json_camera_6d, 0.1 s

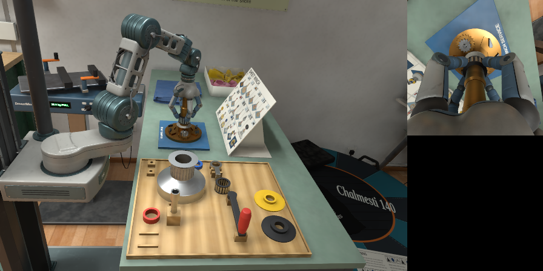R -82 -93 1342, -10 86 50, -34 -50 80, 48, tips 0 -34 157, 34 0 157, 0 33 157, -33 0 157. Base. Camera 1550, 10 -86 -50
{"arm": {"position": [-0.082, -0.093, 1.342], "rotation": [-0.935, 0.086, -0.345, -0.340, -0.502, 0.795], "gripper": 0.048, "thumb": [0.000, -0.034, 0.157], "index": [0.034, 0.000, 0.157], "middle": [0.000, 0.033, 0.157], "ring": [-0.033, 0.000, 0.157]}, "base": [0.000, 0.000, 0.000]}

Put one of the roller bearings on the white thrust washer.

{"arm": {"position": [-0.083, -0.091, 1.343], "rotation": [-0.935, 0.089, -0.344, -0.340, -0.505, 0.793], "gripper": 0.033, "thumb": [0.000, -0.022, 0.153], "index": [0.015, 0.003, 0.150], "middle": [-0.001, 0.016, 0.150], "ring": [-0.014, 0.003, 0.149]}, "base": [0.000, 0.000, 0.000]}
